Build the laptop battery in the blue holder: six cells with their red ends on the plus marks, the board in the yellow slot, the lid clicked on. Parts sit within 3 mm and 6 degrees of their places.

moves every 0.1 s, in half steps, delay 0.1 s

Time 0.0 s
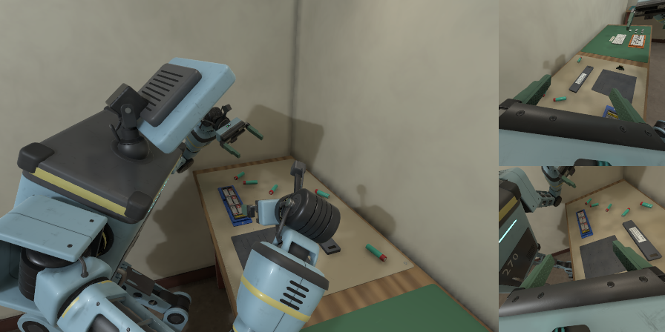C526 R509595389474549583596510524110e480617302 L499594483572535440430532436110e415633540

hold
Le491490506
Le475474514
Le468464517
Le468464517
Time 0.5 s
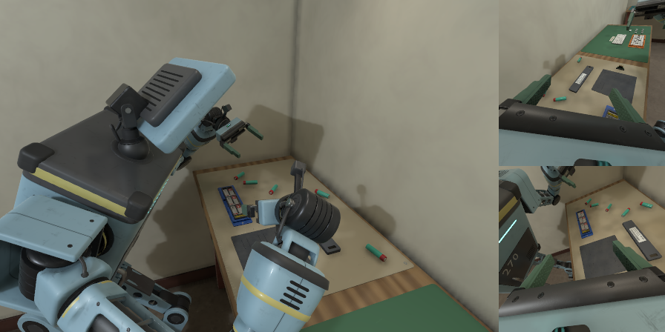C526 R509595389474549583596510524110e480617302 L499594483572535440430532436110e413631542

Le470464515
Le474464513
Le475466512
Le475466512
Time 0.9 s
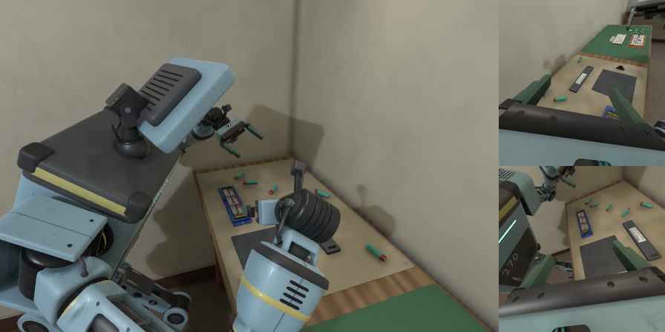C526 R509595389474549583596510524110e480617302 L499594483572535440430532436110e407623545

Le479468509
Le480468508
hold
hold
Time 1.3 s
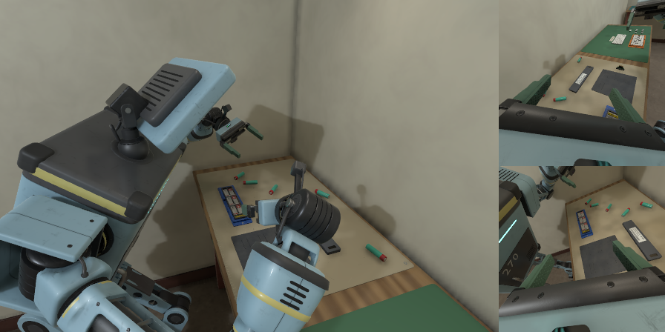C526 R509595389474549583596510524110e480617302 L499594483572535440430532436110e404619546

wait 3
B500499500
B500496500
B499491500
B499486500
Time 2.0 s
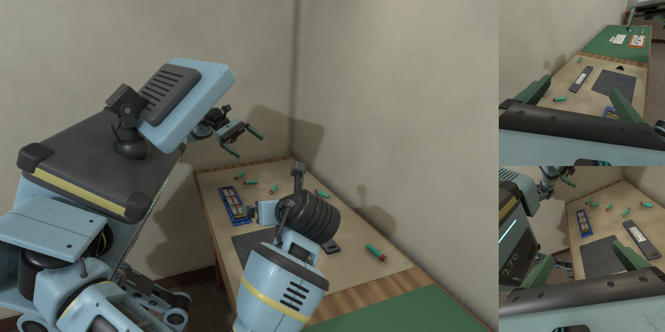C526 R509595388474549583596511524110e480617301 L499594482572535440430532436110e404619545

B499481500
B499477499
B498474499
B498471500
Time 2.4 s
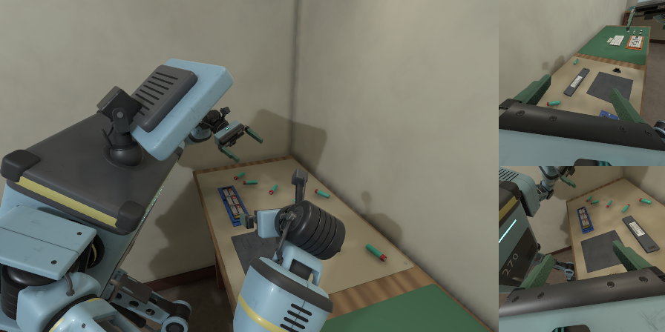C526 R508595379474549583596511524110e479617293 L498594473572535440430532436110e403619537

B498468500
B498466500
B498465500
B498465500
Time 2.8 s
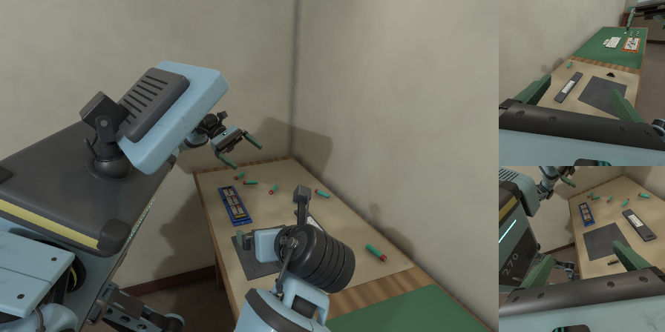C526 R507595364474549583596511524110e478617279 L497594458572535440430532436110e402619523

B498465500
B498465500
B498467500
B498469500
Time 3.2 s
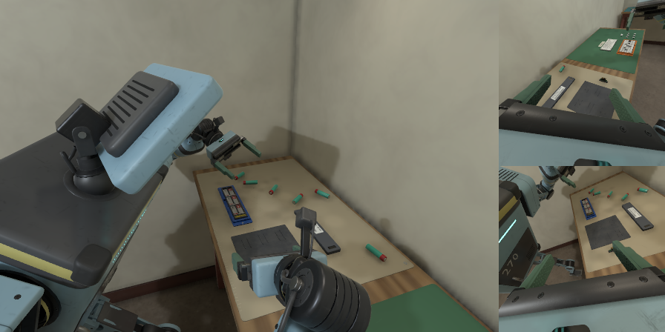C526 R505595348474549583596510524110e476617263 L496594442572535440430532436110e401619507

B498471500
B498475500
B499479500
B499483500
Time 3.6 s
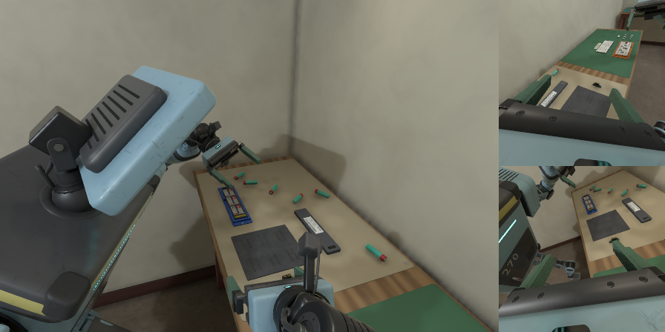C526 R504595335474549583596510524110e475617250 L494594429572535440430532436110e400619494

B499487500
B500492500
hold
hold
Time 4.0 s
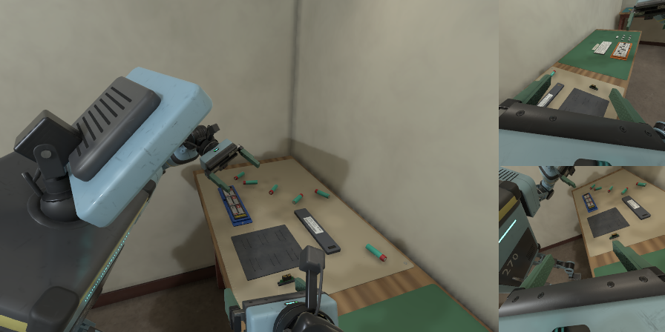C526 R504595330474549583596510524110e475617244 L494594424572535440430532436110e399619488

hold
hold
hold
hold
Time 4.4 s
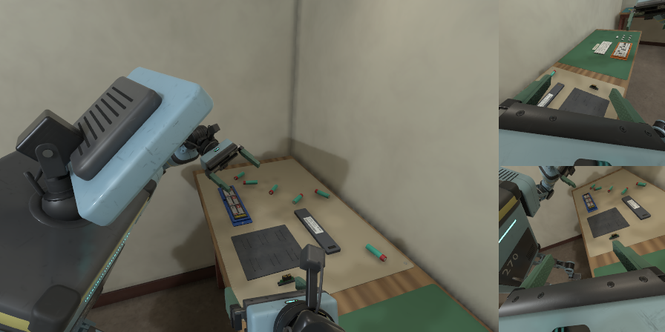C526 R504595331474549583596510524110e475617244 L494594425572535440430532436110e399619488

hold
R500500500 L512514511499502502500
L526528523498504503474
L542542537495508504500
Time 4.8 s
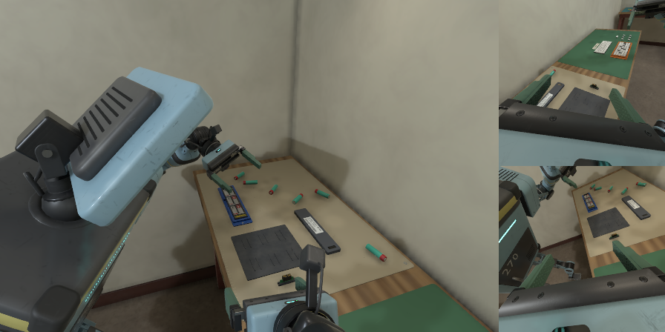C526 R504595331474549583596510524110e475617244 L496596426571535439429531436110e399619488

L555550546489510505500
L568552553483512507500
L575550557478514511500
L570538554476512513500
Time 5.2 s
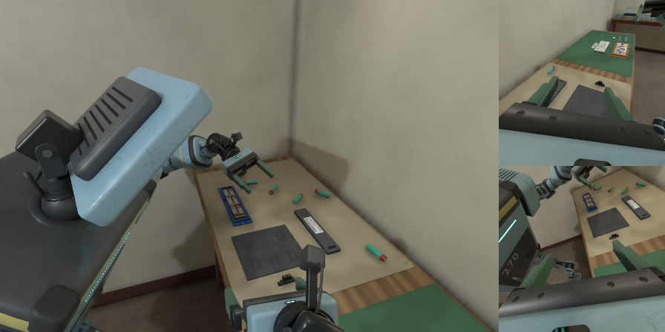C526 R504595331474549583596510524110e475617244 L507605435565533431424523439084e403619489

L563528546478510514500
L555522541481508516500e552422517
L545524537489502516500e542394517
L533528533497498515500e535384510
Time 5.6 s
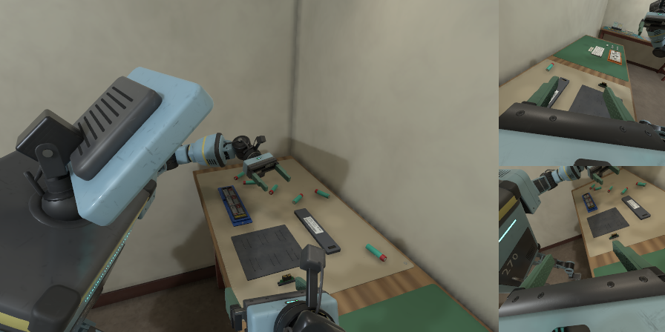C526 R504595331474549583596510524110e475617244 L521612446555526421417505444084e414608492

L528530530502496514500e537376499
L528528530504494515500e547392489
L531532529504494515500e559424483
L541546543512490521500e565444477
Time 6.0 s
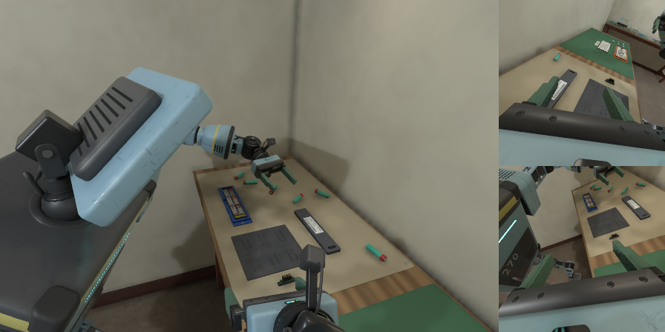C526 R504595331474549583596510524110e475617244 L528619453553534422419495442084e423582492

L550564564524486529500e575454470
L551568580533480530500e579460465
L546564588537478531500
L534558590539478528500
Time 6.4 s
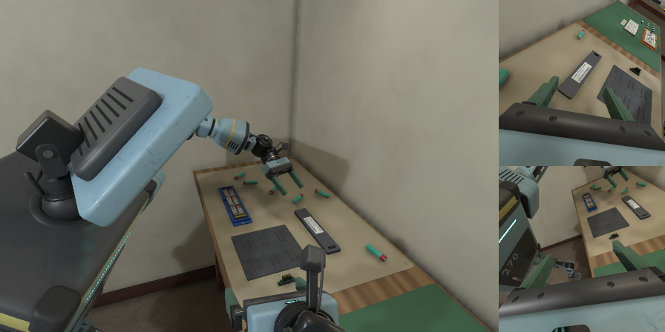C526 R504595331474549583596510524110e475617244 L539632468552557437428491432084e439572486

L523558585537480524500
L513552568530482516500
L503542548522488511500
L498524528513492506500
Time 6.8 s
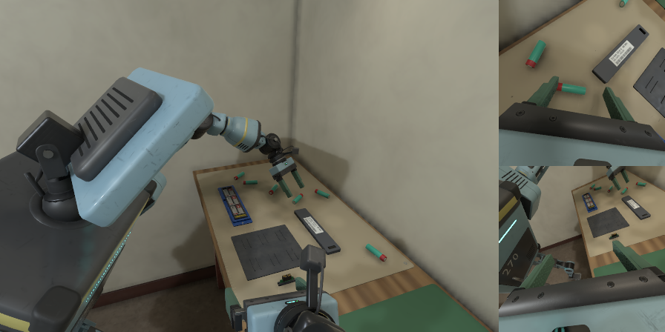C526 R504595331474549583596510524110e475617244 L544642482549577458438497422084e452569478

L499508509
hold
L500500500
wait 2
L505514503501500498500
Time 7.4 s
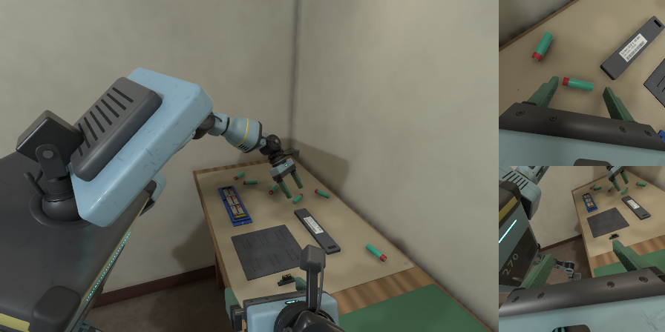C526 R504595331474549583596510524110e475617244 L543646486548580464440500420084e453569477

L510526507503500500495
L509530504
L506524499501500498493
L501514498
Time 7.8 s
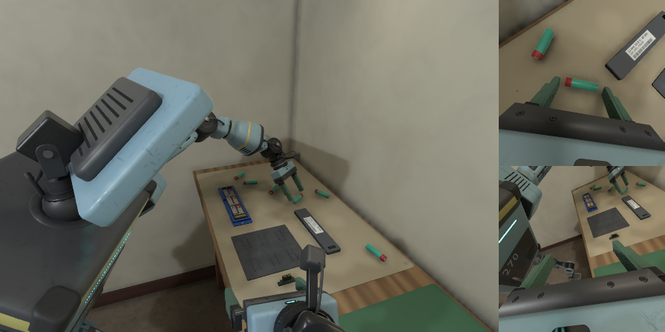C526 R504595331474549583596510524110e475617244 L545649487548580465440501420079e455572477

L500504500500500500482
hold
hold
hold
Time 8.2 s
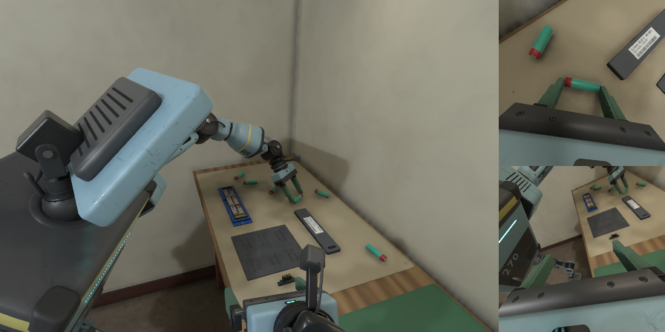C526 R504595331474549583596510524110e475617244 L545652487548580465440501420064e456573477

hold
L500492500
L501482496498500499500
L500464473485496494500
L498444447470492491500
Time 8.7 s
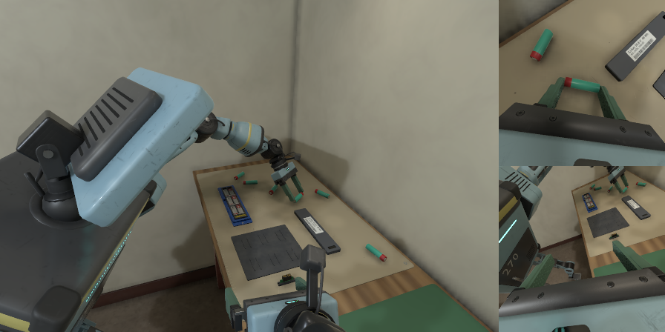C526 R504595331474549583596510524110e475617244 L545649485549579464441500420064e455572477

L497418427456490486500
L497396414445488484500
L494382415441486483500e428496533
L491376423442486481500e428502530
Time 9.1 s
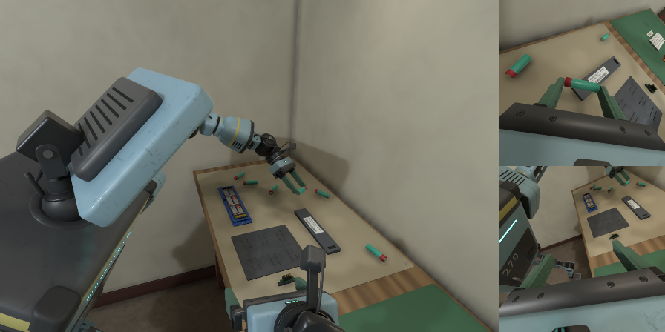C526 R504595331474549583596510524110e475617244 L545630469561557445447478418064e444569483

L484372432444488483500
L479374439446488486500
L478388451454490489500
L477404459460490491500
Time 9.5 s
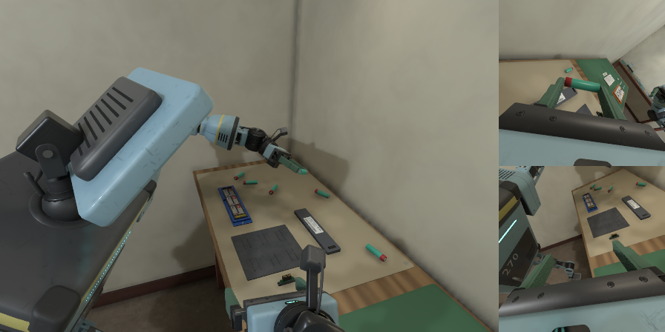C526 R504595331474549583596510524110e475617244 L541603455572524434450451428064e428571489

L476410464463492494500e455522512
L473412466465492495500e459502506
L469414468465492495500e463486501
L466414469465494495500e462480498
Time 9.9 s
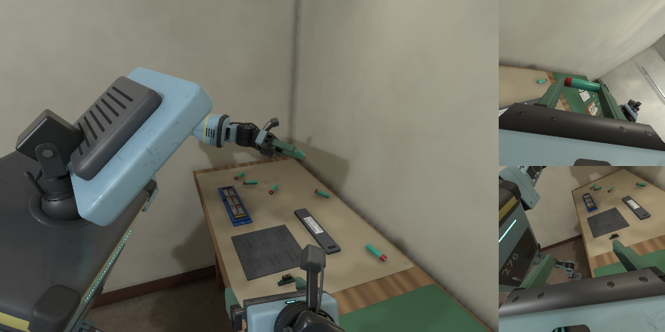C526 R504595331474549583596510524110e475617244 L535583447576502436452435441064e418575492

L459406464462494495500e462474495
L454398458459494496500e456480496
L452404457462496498500e460494498
L454418458467498499500e472514502
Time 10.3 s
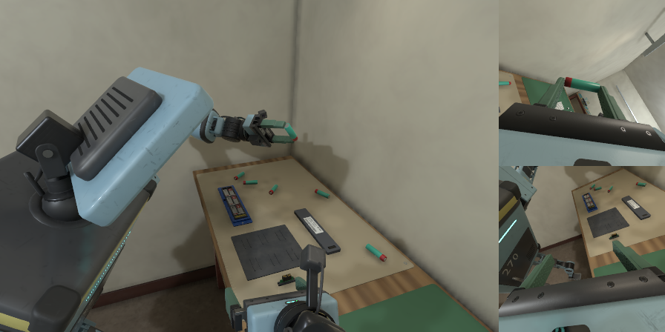C526 R504595331474549583596510524110e475617244 L526563439579482441452422460064e409570491

L455424459468500500500e483536507
L461438458474502502500e494540508
L467452460484504501500
L470462462489506502500
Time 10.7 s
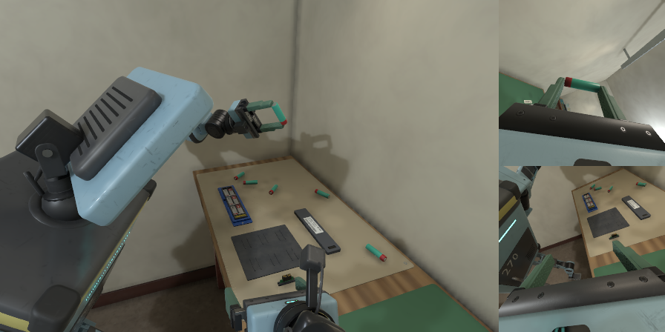C526 R504595331474549583596510524110e475617244 L516548430579471446453415477064e404576492

L472462463489506502500
L470462459488504504500e478432482
L457460433491508509500e469400468
L444462399499516516500
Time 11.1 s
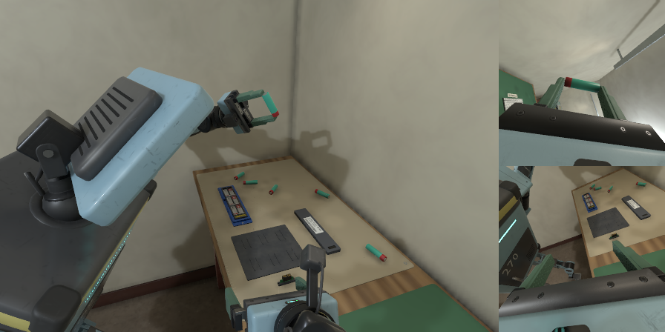C526 R504595331474549583596511524110e475617244 L511541422577468445453413485064e402570490

L444494382516522526500
L448536386535524534500
L459582420548522536500
L467616460555518536500e539534520
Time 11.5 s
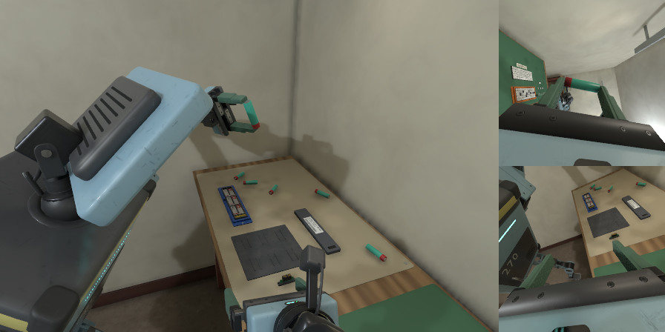C526 R504595331474549583596510524110e475617244 L498542396572495431470408476064e399552483

L474634502557512537500
L478638528556508535500
L482636553551502531500e499518504
L485632570550498530500e486504500
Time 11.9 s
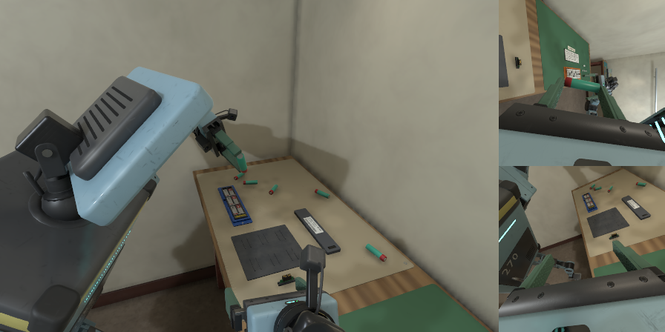C526 R504595331474549583596510524110e475617244 L493571397561542433491420441064e405559487

L486624583546496528500e478496497
L489618592543494525500e476488493
L488612601543490523500e475478487
L489608607541490522500e479470485
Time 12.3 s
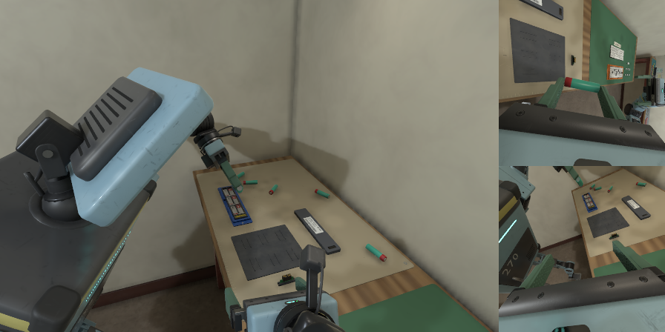C526 R504595331474549583596510524110e475617244 L490595413553570451505440420064e401560487

L489602610538488519500e485464482
L488600614536488518500e494464481
L490598615535486517500
L492594616534486514500
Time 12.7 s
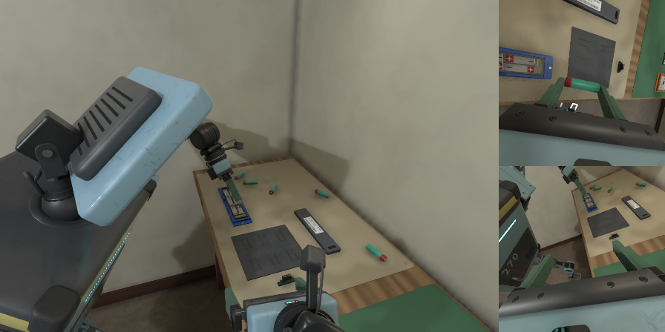C526 R504595331474549583596510524110e475617244 L488618436543587478519467408064e397554484

L496588610532490513500
L500578598528492510500
L502550563517494504500
L503516524
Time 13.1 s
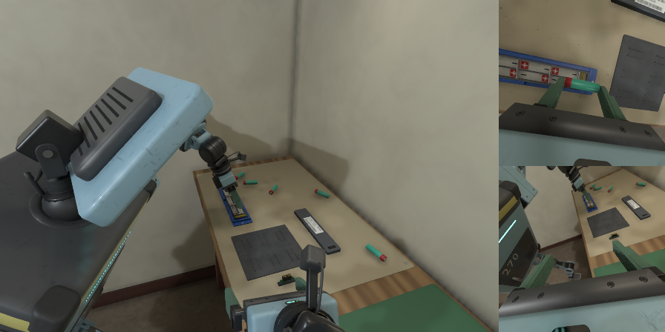C526 R504595331474549583596510524110e475617244 L486639461534594503529493405064e403552483

hold
L500498500
hold
L500502503502500501500
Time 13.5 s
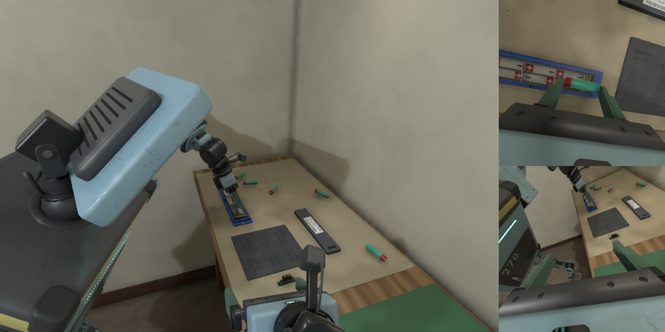C526 R504595331474549583596510524110e475617244 L487640463534594505530494405064e404552483

L502516521506498502500
L502530538510498502500
L501524530
hold
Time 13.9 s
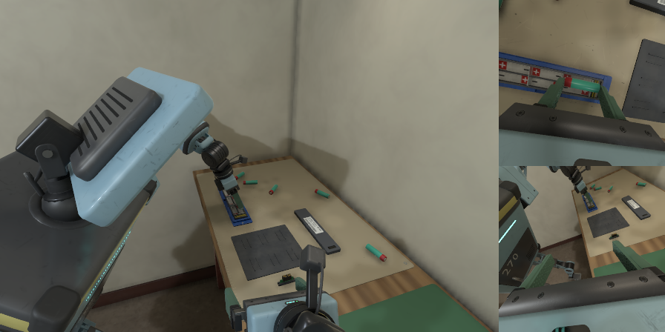C526 R504595331474549583596510524110e475617244 L487644468533594510531499405064e406553484

L500500500
hold
hold
hold
hold
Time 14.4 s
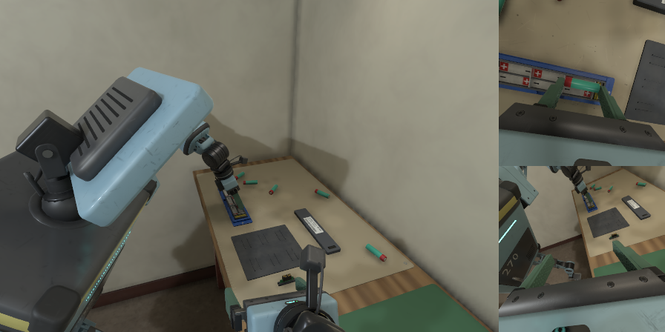C526 R504595331474549583596510524110e475617244 L487644468533594510531499405064e406553484

L500510503499498504500
L501520506500498507500
L501520506
L500516503
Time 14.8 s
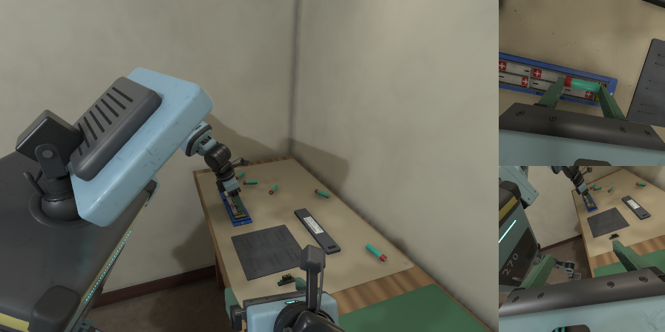C526 R504595331474549583596510524110e475617244 L487647469530595510532500405064e408555485

L500514500
L500514500
L500516500
L498518499
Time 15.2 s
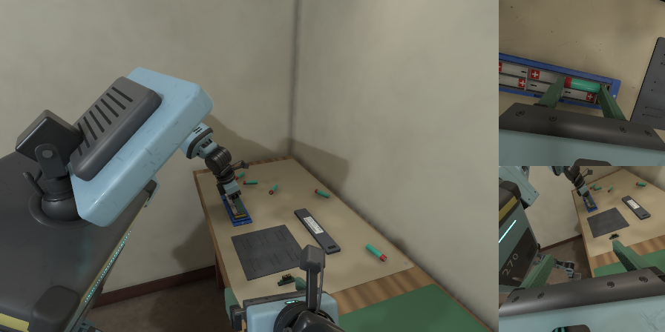C526 R504595331474549583596510524110e475617244 L487650469530595510532500405064e409557486

L498516499
hold
hold
L498506499
L498502499499500502510
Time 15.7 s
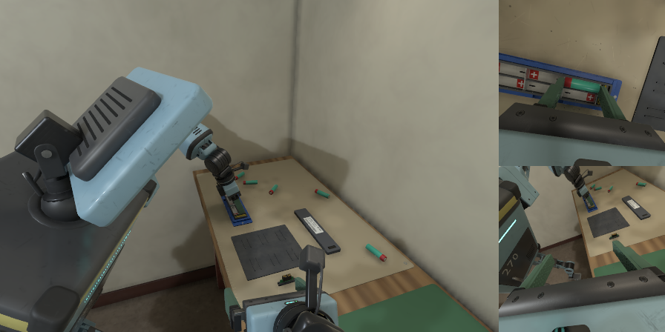C526 R504595331474549583596510524110e475617244 L487651469531595511531500405064e410557486

L500500500499500502506
hold
hold
L501498498498500499500
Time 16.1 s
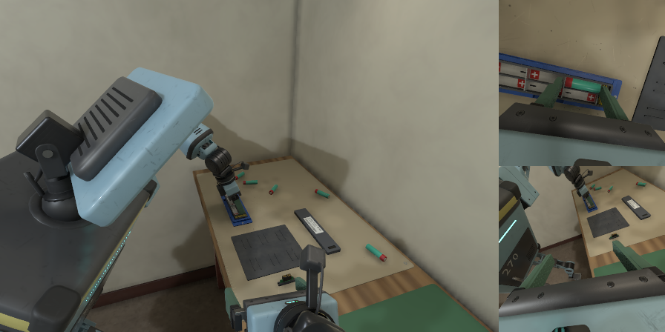C526 R504595331474549583596510524110e475617244 L487651469530595510531500405070e410557486

L513486492493498493500
L529474483486494488514
L550462474481492482500
L572456463477490477500
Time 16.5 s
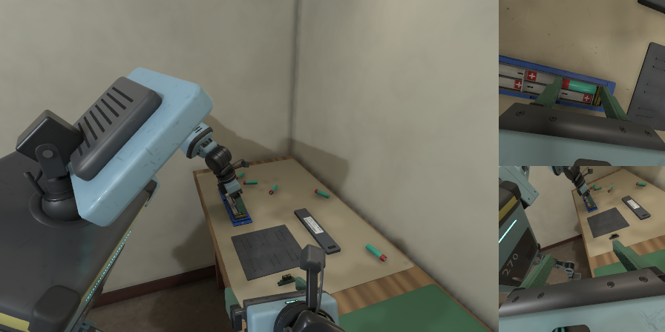C526 R504595331474549583596510524110e475617244 L490648468534594506533494406076e408557486

L594460456477486474500
L605470451477486474500
L585482462482488480500
L559488475490492486500
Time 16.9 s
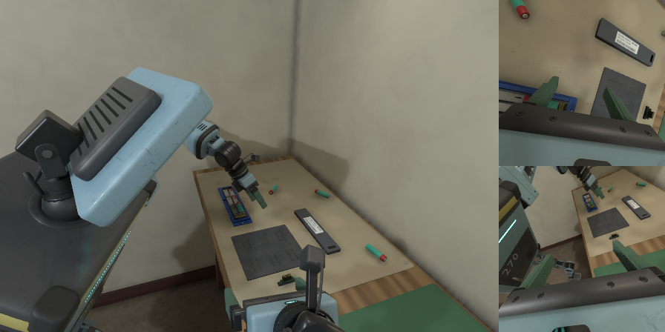C526 R504595331474549583596510524110e475617244 L506640460549587495538474411084e413570491

L544490482494494491500
L541490483494494491500e528640502
L542492485494494491500e534646490
L549492483496492492500e549628476
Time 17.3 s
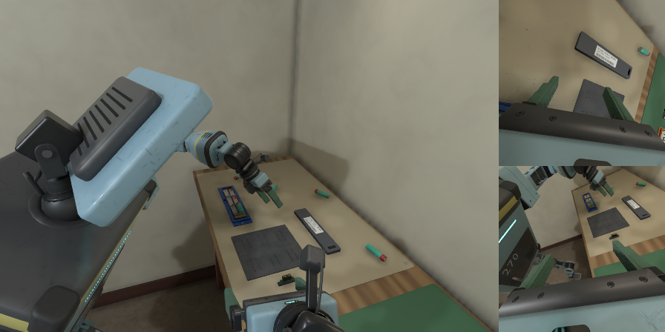C526 R504595331474549583596510524110e475617244 L520637454558581492541462417084e419594493

L564492474495490494500e571602465
L575492470495488494500e585580455
L583494468498488496500
L597498463504486501500
